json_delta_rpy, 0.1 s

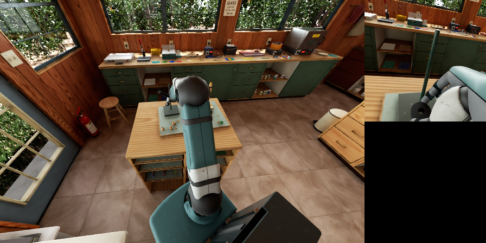R 690 -200 165, 41 29 -86, 58 -81 0, 16, tips 15 25 124, 15 69 125, 6 44 65. Base. Camera 7 128 723, 58 -39 -71, -56 -83 0

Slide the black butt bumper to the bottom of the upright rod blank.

{"arm": {"position": {"x": 1.1, "y": -11.5, "z": 19.9}, "rotation": {"roll": 0.0, "pitch": 0.0, "yaw": -0.9}, "grip": 0.01}}
